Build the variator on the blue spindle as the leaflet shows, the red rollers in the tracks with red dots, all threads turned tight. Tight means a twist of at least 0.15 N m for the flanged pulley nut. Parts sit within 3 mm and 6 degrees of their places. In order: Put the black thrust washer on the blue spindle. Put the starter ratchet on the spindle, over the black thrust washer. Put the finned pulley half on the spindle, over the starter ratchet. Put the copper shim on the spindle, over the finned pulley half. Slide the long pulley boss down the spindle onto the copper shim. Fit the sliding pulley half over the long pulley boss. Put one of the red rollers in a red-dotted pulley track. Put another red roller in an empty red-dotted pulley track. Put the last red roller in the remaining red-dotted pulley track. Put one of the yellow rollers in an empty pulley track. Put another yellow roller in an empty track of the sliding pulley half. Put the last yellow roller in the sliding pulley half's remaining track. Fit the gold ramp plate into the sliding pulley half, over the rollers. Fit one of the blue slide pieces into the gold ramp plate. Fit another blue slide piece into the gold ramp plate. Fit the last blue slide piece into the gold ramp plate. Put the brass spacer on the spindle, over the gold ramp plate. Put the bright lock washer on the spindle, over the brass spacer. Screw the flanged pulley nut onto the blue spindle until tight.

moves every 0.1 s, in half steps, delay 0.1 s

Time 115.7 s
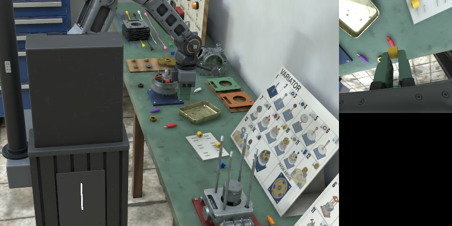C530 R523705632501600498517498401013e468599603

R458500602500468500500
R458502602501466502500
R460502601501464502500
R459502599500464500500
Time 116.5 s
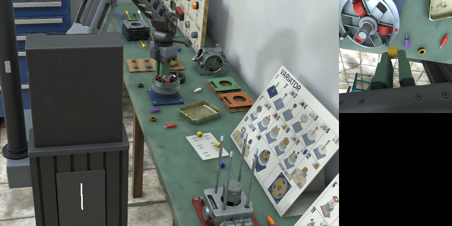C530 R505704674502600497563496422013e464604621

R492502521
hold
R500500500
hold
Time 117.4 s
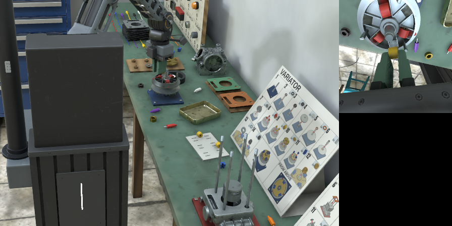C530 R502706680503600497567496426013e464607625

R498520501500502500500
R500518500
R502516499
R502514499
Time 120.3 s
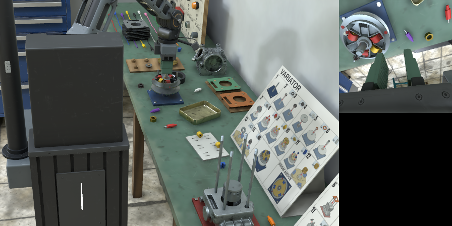C530 R509700669500600497505497400030e465603618

R523492465500560500500
R524494462499562498500
R528496460499562498500
R528498458500560500500
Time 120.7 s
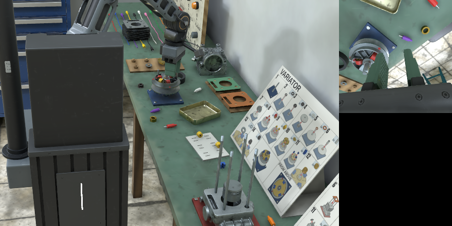C530 R515698661499600498458497409030e466602614

R530498457500560500500
R529500455499560498500
R531500454499560498500
R531500454499560498500
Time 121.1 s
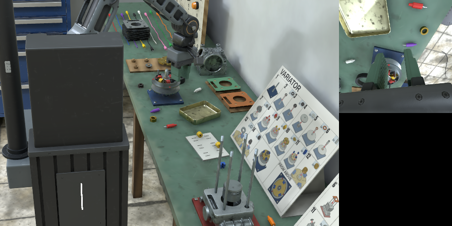C530 R521698651498600499422498438030e468601610

R531500454500562500500
R531502454500562500500
R532506456499560498500
R528512458499560498500
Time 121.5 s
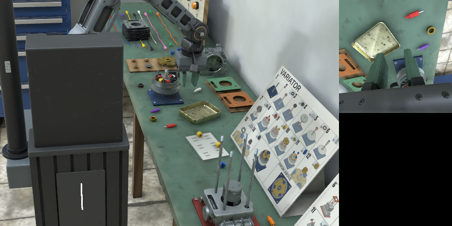C530 R529699641498600500402498481030e470601606

R527518459499560498500
R526526461499560498500
R525534464499562498500
R522542466499562498500
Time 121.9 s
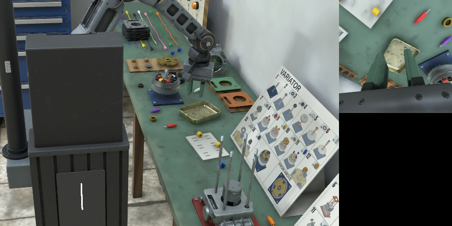C530 R535703632499600500404499528030e474602604

R520546467499560498500
R521550469499560498500
R519552470500560500500
R518548471500558500500
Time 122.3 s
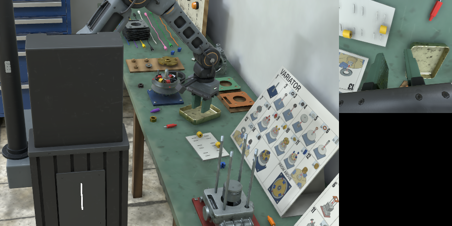C530 R540714625500600500427500569030e481606603

R518544471497554499500
R513534478497540499500
R509524488499528498500
R506510494
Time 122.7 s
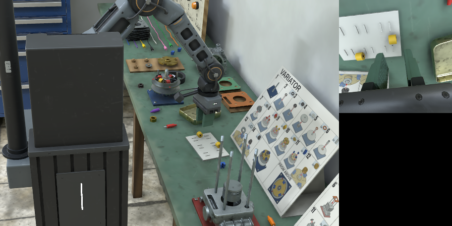C530 R543723620500600500456500590030e488611603

R502502499500504500500
R500500500
hold
R500502500
R497514499
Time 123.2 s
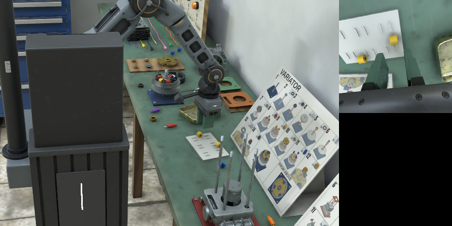C530 R544724619500600500460500592030e490612603

R497528499
R498530501
R500526500
R497522499
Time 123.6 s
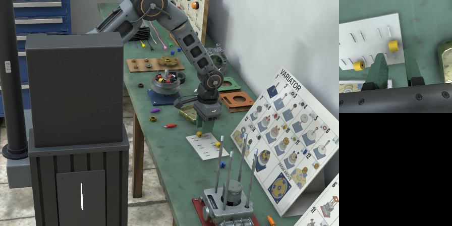C530 R543729619500600500460500592030e492615603

R500520500
R500512500
hold
hold
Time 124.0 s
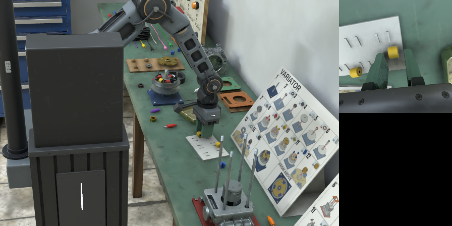C530 R543733619500600500460500592030e494617604

R500500500500500500470
hold
hold
hold
hold
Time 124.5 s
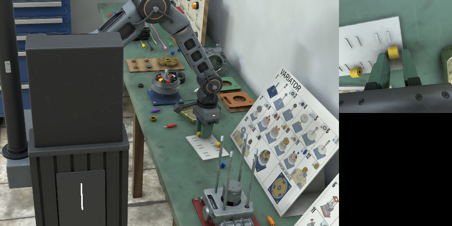C530 R543733619500600500460500592019e494617604

hold
hold
hold
R498480504
R496460509500502500500
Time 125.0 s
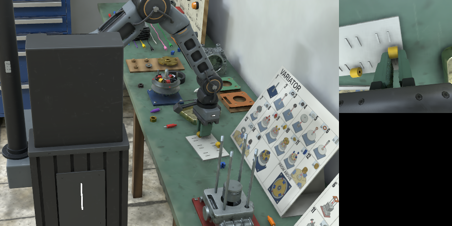C530 R543733619500600500460500592013e494617604

R493446523502508499500
R488436538500514500500
R484428551501518502500
R480426561501520502500
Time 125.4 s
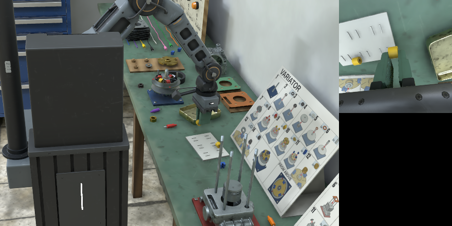C530 R541721624500600500466500594013e487611604

R476434570501524502500
R473446579502524499500
R469464588502524499500
R467478594503524501500
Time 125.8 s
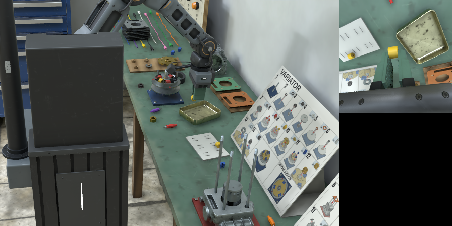C530 R536707639500600501482499598013e478605608

R468492596503524501500
R466500595501526502500
R466500595503526501500
R467502594502528499500
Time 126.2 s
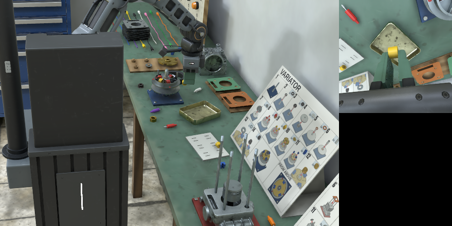C530 R528704660500600502502498600013e475607616

R471502587502528499500
R475502575502524499500
R481500553503518501500
R486500536503514501500
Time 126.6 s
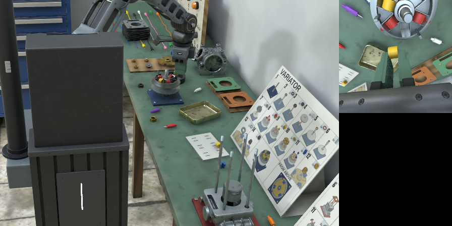C530 R521704679501600503522497597013e473610625

R494500517
R499500505
hold
hold
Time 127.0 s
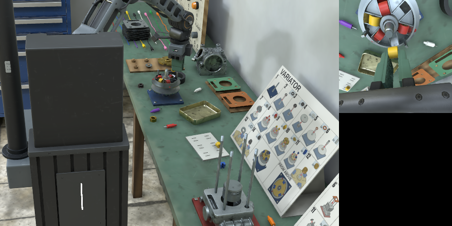C530 R519704684501600504528496596013e473612627

R500510500
R497522499500498500500
R497524499500496500500
R500520500
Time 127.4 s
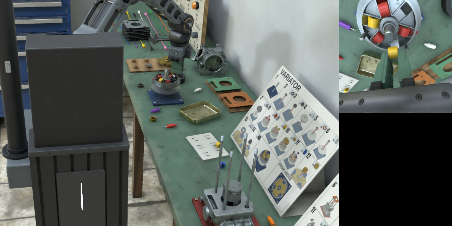C530 R519707684501600504527496596013e473612627

R500518500
R500518500
R498516501
R500516500
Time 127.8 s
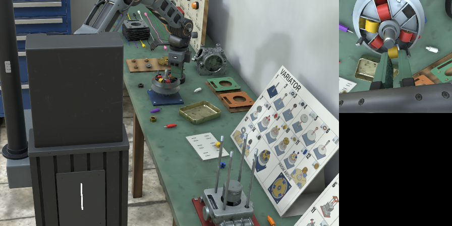C530 R519711684501600504526496596013e474614629

R500514500
R500510500
R500508500
R500508500
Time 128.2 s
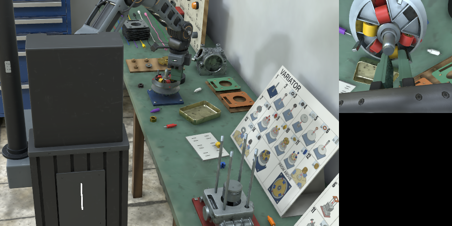C530 R519714684501600504526496596013e475615630

hold
hold
hold
R500500500500498500510
R500500500500498500503
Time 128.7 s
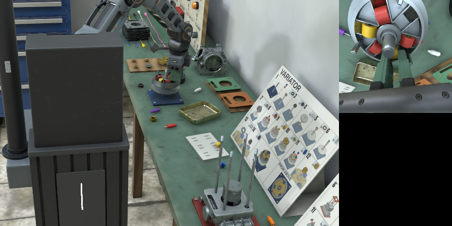C530 R519715684501600504526496596013e475616630

hold
hold
hold
hold
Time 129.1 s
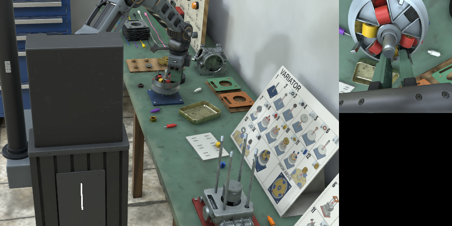C530 R519715684501600504526496597016e475616630

hold
R500478500
R501456497
R507450484500498500500
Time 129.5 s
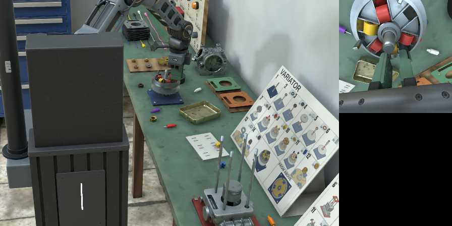C530 R519712684501600504526496597016e475615630

R516460467500492500514
R530484440500484500500
R540510415498478501500
R544524406498476501500
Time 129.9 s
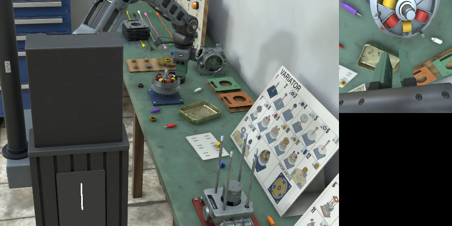C530 R524706674501600504517496598016e474610623

R544524406497476499500
R546524405497476499500
R545524403498476501500
R545524403500476500500
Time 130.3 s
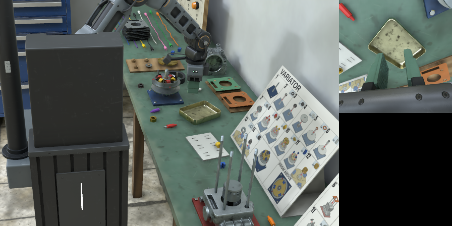C530 R534711653500600503498497600030e479609616

R544524406499476498500
R546524405497476499500
R546526405497476499500
R546526405497478499500
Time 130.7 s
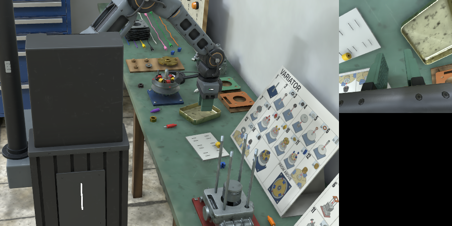C530 R545717632499600502480498598030e486611608

R544524406497478499500
R541522413499478498500
R538518424499480498500
R528514441497484499500
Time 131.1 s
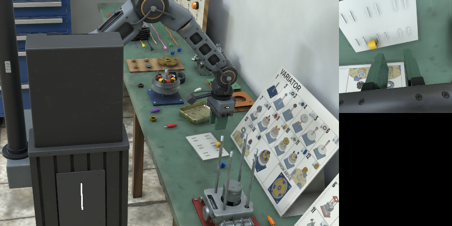C530 R555722612500600501463499593030e493615600

R519512461497490499500
R509506480
hold
R501498502500500500500
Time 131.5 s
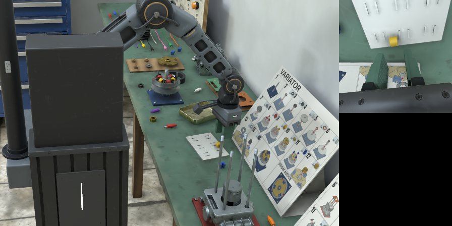C530 R558724604500600500458500591030e497618596

hold
R500500500
R500504500
R500514500
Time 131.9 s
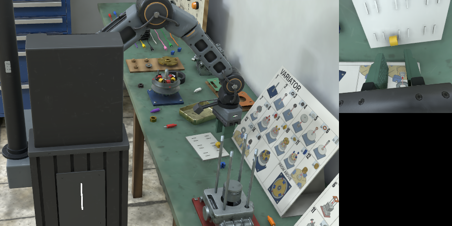C530 R558724605500600500457500590030e497618596

R500526500
R500530500
R500526500
R500522500
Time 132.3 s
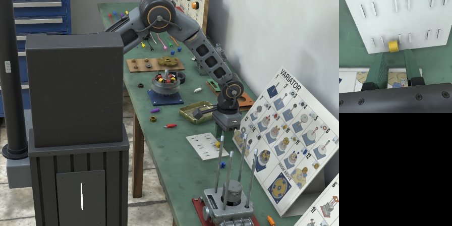C530 R558729605500600500457500591030e499620596

R497518499
R500510500
R500504500
hold
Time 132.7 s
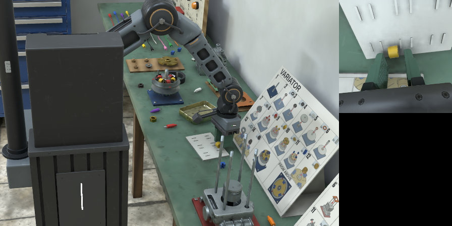C530 R558732605500600500457500591030e501622596

R500500500500500500470
hold
hold
hold
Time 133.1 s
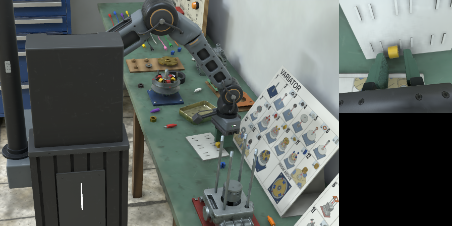C530 R558732605500600500457500591024e501623596

hold
hold
hold
hold
R500484500
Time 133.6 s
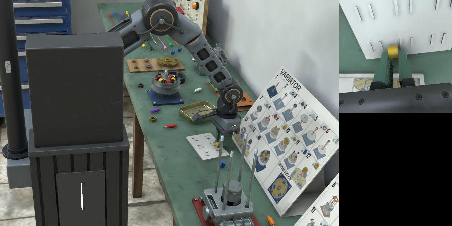C530 R558732605500600500457500591013e501623596

R500466500
R500452500
R500448500
R500456500
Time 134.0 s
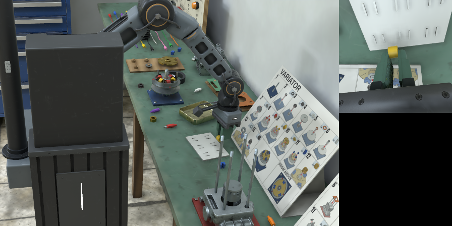C530 R558724605500600500457500591013e498619596

R500468500
R500482500
hold
hold
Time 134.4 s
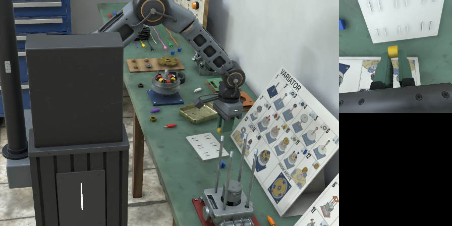C530 R558718605500600500457500591013e495615595

hold
B503500500
B510500500
B519500501
B529500502
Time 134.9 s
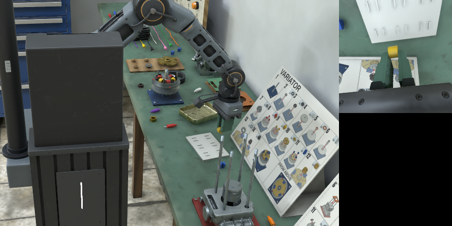C530 R558719606500600500458500591013e494615597

B539500502
B547500502
B553500503
B559500503
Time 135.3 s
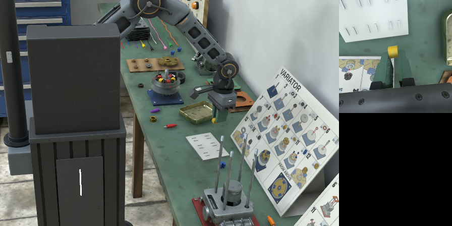C530 R554719623500600500457500590013e491615613

B563500503
B566500503
B566500503
B565500503
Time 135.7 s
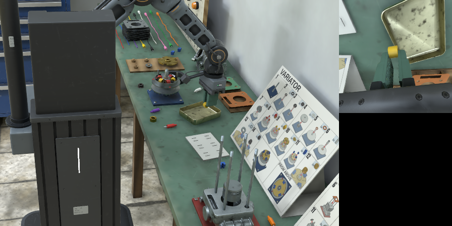C530 R548719650500600500456500590013e484615641

R500500500 B563500503
B559500503
B553500503
B545500502
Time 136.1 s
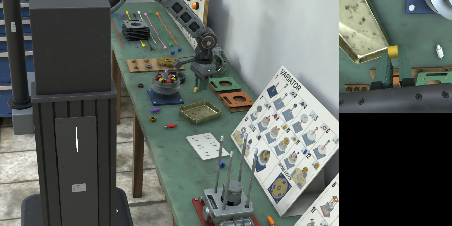C530 R541719679500600500456500590013e478615668

B537500502
B529500501
B519500501
B508500500
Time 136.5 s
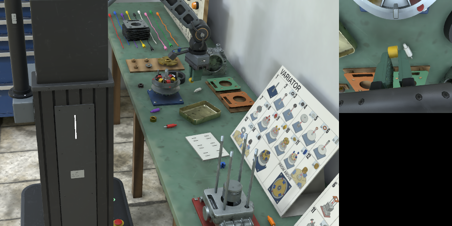C530 R537719696500600500455500589013e474615685

hold
hold
hold
R496486500500486500500 B500500500
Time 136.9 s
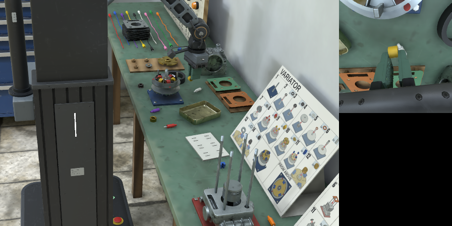C530 R537719698500600500455500589013e473615687

R490472499500472500500
R484456500501458502500
R479446501501448502500
R477440500503442501500
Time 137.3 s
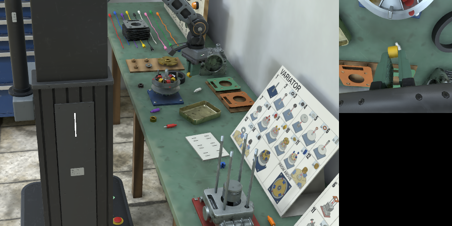C530 R534713698500600500438500579013e469612687

R472442500502438503500
R460454498502438503500
R445468498501438502500
R428482496501438502500
